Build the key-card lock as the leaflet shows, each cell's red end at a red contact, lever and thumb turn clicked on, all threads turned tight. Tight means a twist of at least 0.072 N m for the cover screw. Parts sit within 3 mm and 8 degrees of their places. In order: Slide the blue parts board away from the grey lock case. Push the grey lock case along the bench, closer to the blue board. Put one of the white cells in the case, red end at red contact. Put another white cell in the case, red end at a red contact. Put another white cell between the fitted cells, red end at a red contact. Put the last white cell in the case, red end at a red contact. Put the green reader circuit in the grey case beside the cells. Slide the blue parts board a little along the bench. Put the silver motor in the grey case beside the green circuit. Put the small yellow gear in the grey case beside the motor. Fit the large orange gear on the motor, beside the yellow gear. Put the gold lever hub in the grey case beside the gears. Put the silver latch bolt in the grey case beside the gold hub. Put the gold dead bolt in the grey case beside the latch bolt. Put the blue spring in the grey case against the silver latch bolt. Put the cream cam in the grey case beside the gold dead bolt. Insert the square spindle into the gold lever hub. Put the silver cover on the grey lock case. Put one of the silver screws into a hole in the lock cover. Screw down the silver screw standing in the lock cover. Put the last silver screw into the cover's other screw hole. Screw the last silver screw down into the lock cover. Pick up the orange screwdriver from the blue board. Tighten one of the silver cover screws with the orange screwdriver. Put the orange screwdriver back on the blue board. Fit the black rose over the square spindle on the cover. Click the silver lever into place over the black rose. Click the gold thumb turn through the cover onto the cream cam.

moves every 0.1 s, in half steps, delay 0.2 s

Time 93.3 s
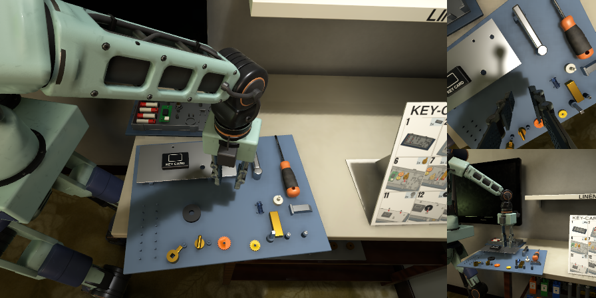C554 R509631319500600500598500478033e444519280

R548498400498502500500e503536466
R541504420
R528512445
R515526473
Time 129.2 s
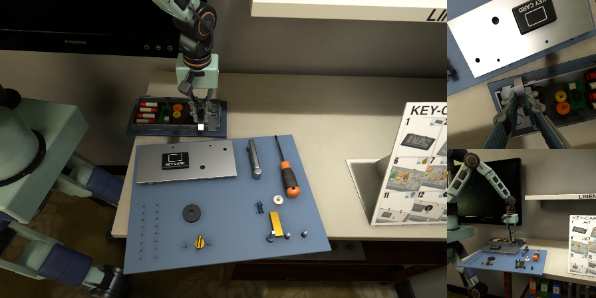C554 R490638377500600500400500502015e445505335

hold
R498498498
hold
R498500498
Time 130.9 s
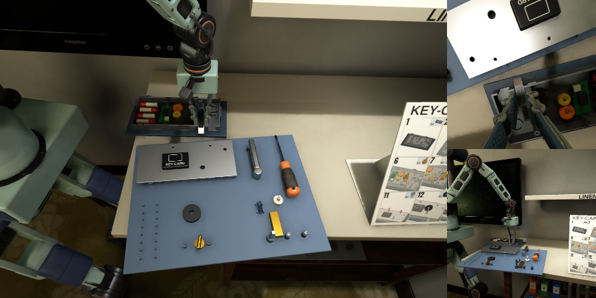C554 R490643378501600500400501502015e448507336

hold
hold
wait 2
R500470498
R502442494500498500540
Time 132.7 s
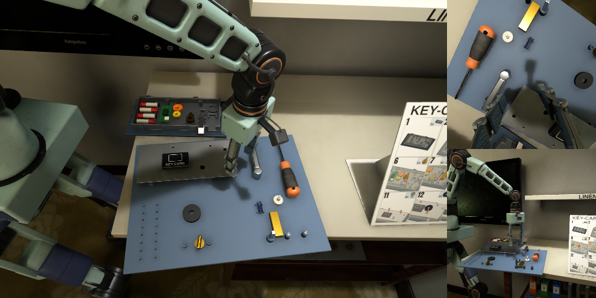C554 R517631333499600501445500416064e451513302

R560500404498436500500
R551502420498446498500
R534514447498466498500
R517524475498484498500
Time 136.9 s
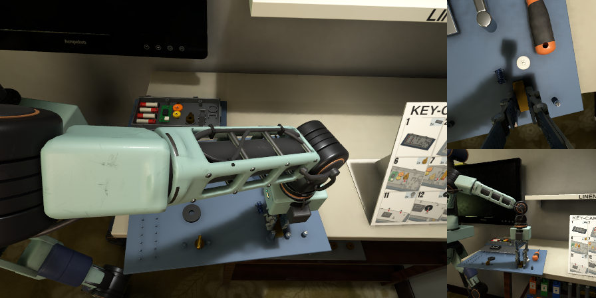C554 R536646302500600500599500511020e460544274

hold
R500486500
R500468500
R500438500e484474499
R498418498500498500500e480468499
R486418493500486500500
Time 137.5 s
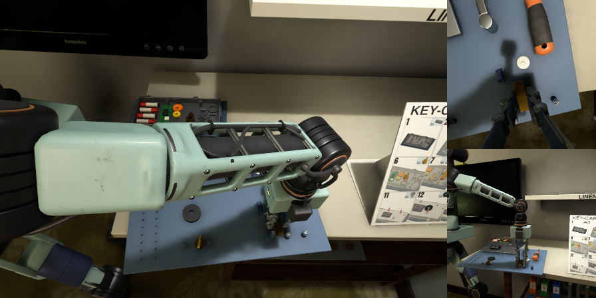C554 R536643303500600500599500511020e459542275

R472436489500472500500
R451476480500452500500
R435514475500436500500
R443532480500444500500
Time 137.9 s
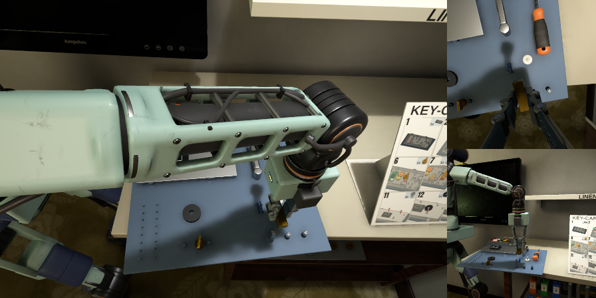C554 R533627301500600500598500522020e453534273

R463532486500464500500e479514469
R482528493500482502500
R494524498
R500522500
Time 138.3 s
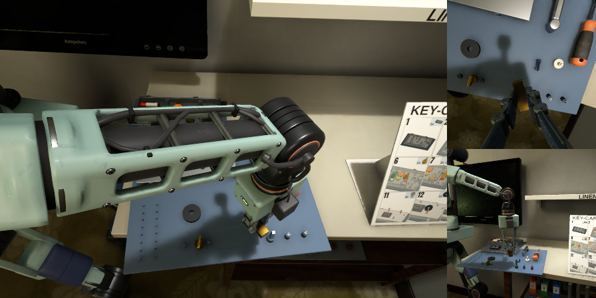C554 R521632297501600500582499557020e444534265

R502522500
R500522500
R500522502
R500520502
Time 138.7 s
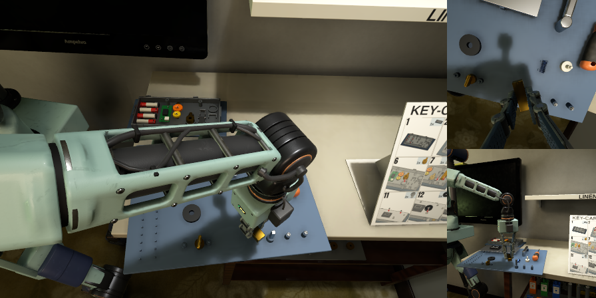C554 R521637297500600500580500559020e445537264

R500520500
R500520500
R500520500
R500516500
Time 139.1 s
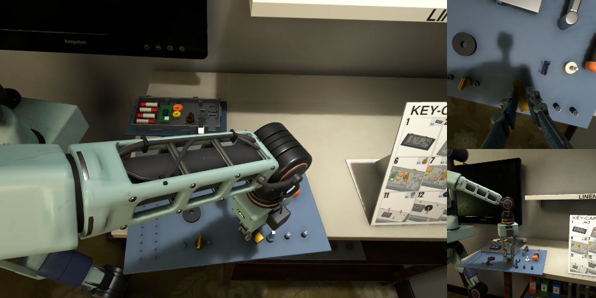C554 R521642297500600500581500559020e447539264

R500512500
hold
hold
hold
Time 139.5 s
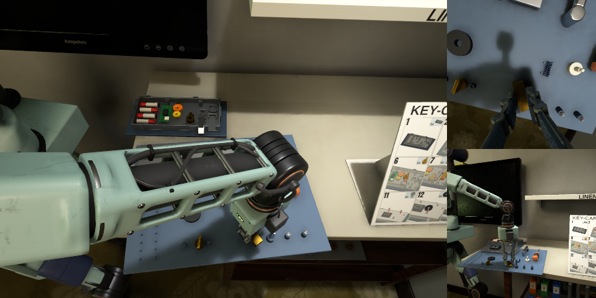C554 R521646297500600500581500559020e448540264

hold
R500500498500500500510
R500500498500500500506
R500500500
hold
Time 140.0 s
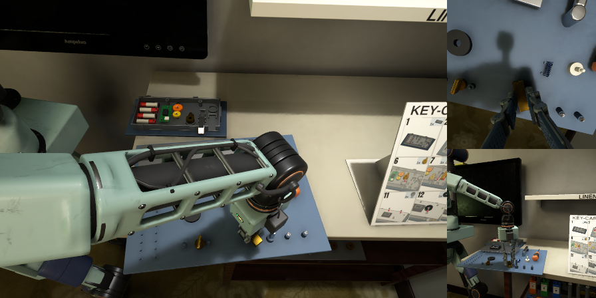C554 R521646297500600500581500559020e448540264

hold
hold
R500472500
R500444500500504500540e484476501
R500442500500516500540
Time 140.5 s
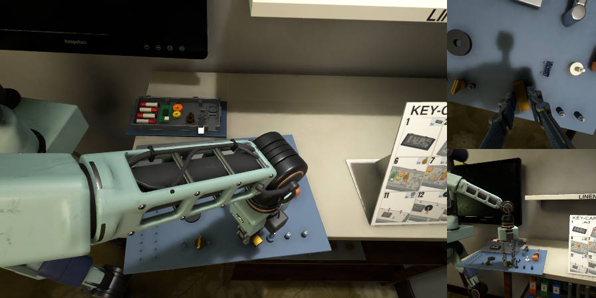C554 R521646297500600500581500559026e448540264

R500458500500532500540
R500472500500554500532
R500482500500572500500
R500486500500582500500e499476520
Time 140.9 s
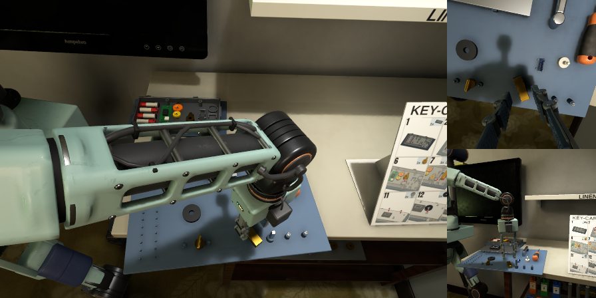C554 R521635297500600500587500548049e445534265

R500486500500586502500
R500486498502586502500
R502486500500586500500
R500486500500582500500
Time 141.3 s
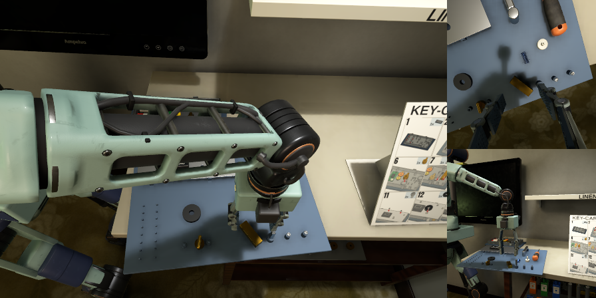C554 R521631297500600499600500491068e444528270

R498488500500578500500e497478520
R500498500500562500500
R500510500500544500500
R500528502500524500500
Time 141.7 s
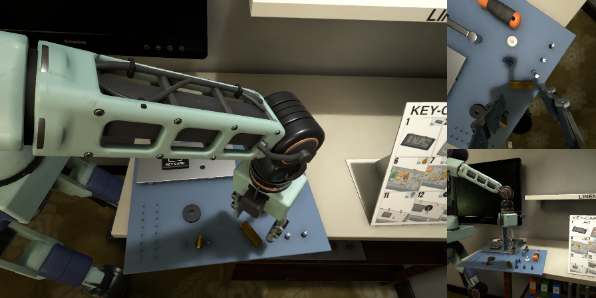C554 R521628297500600499575499434068e444522276

R500538500
R498528498
hold
hold
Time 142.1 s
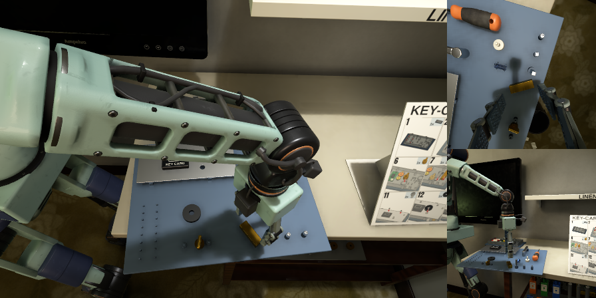C554 R521634297500600499559499419068e446523277

hold
R502514500
R502528502
R502540502
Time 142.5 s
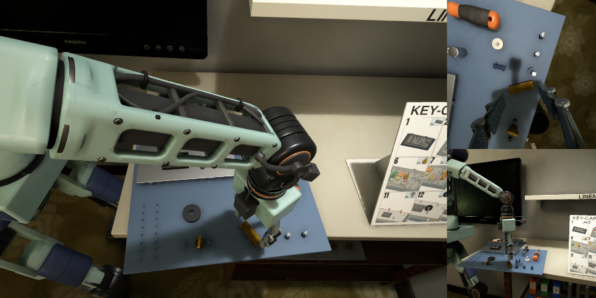C554 R521635297500600499559499419068e446523277

R502540500502500500500
R500530500
R500518500500500500500
hold
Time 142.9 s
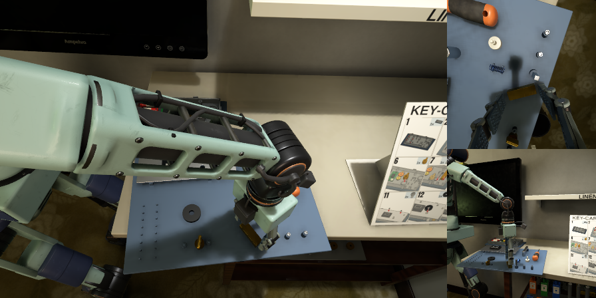C554 R521642297500600500559500419068e449527276

hold
R500500500500500500485
hold
hold
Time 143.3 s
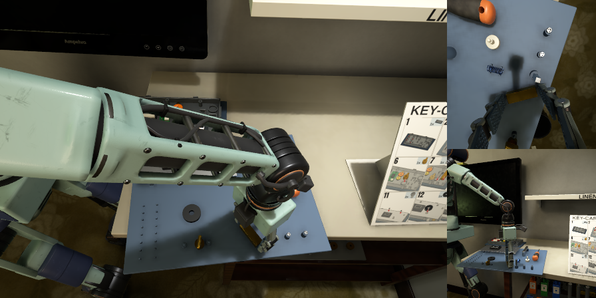C554 R521645297500600500559500419068e450528276

hold
hold
R500500500500500500494
hold
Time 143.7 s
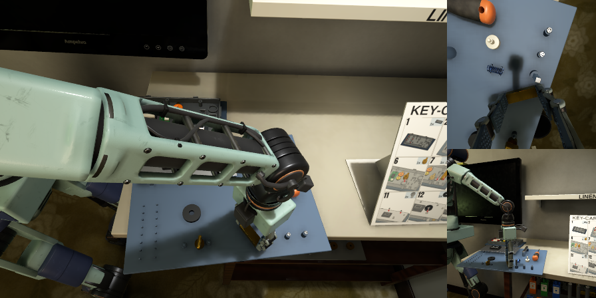C554 R521645297500600500559500419058e450528276

hold
R500480500e492496496
R500456502
R498438512500502500500
R491436528500506500500
R481458561500514500500
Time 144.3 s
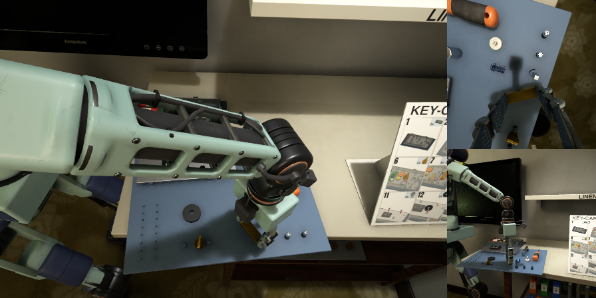C554 R521638297500600500559500419058e448526276

R474486595500522500500
R469500617500526502500e512476553
R465502623500526502500e514480555
R465502623502528500500e515478563
